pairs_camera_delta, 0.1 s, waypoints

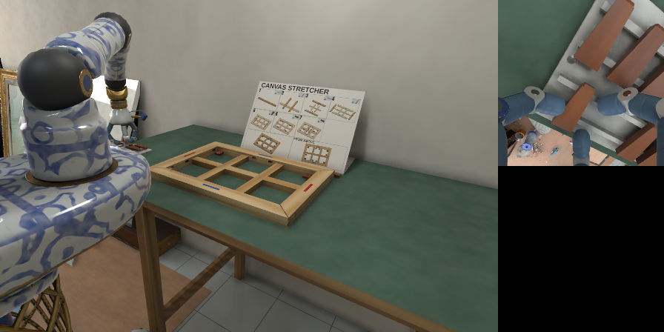R -497 -85 1184, -2 92 38, -49 32 -81, 36, tips 0 -26 133, 22 13 133, -22 13 133. Base. Camera 404, 3 -92 -38

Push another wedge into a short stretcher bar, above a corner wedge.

position x=+1 y=-18 z=-8 rotation rx=-0.3 ry=+0.1 rz=+0.7 grip=+1 thumb thumb_x=+0 thumb_y=+0 thumb_z=+0 index index_x=+0 index_y=+0 index_z=+0 middle middle_x=+0 middle_y=+0 middle_z=+0 | base forward=+0 left=-1 turn_left=+0.0
